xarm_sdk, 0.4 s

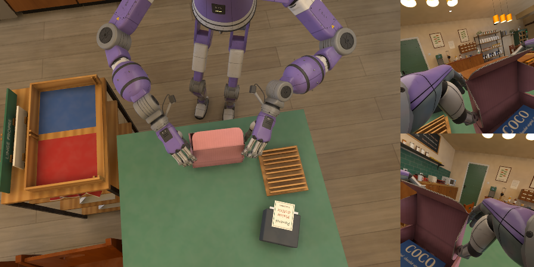R 613 8 986, 15 55 -82, 77 46 44, 53, tips 15 11 124, 21 78 125, 4 79 125, -13 79 122. L 551 195 989, 45 -35 -82, -89 -9 -45, 52, tips 15 -12 124, 21 -78 125, 4 -78 126, -12 -79 122. Base. Camera 888 125 2005, -33 -9 -94, -20 98 -2
right.set_servo_cartesian([613.3, 7.6, 985.5, 151.9, -20.8, 131.3])
right.set_gripper_position(466)
right.move_thumb(14.6, 11.0, 124.2)
right.move_index(21.5, 78.4, 125.1)
right.move_middle(4.4, 78.8, 125.4)
right.move_ring(-12.5, 78.5, 121.7)
left.set_servo_cartesian([551.2, 194.6, 989.5, -151.4, -20.5, -95.0])
left.set_gripper_position(459)
left.move_thumb(14.7, -11.6, 123.9)
left.move_index(21.3, -78.5, 125.2)
left.move_middle(3.8, -78.3, 125.5)
left.move_ring(-12.5, -79.0, 121.8)
base.move(0.0, 0.0, 0.0)

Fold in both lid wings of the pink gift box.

right.set_servo_cartesian([594.2, 17.0, 978.8, 148.3, -22.1, 143.8])
right.set_gripper_position(431)
right.move_thumb(16.8, 15.1, 124.2)
left.set_servo_cartesian([541.4, 177.4, 981.2, -148.4, -21.7, -107.0])
left.set_gripper_position(431)
left.move_thumb(16.7, -14.8, 124.3)
left.move_middle(3.5, -78.2, 125.5)
left.move_ring(-12.5, -79.1, 121.8)
base.move(0.0, 0.2, 0.0)
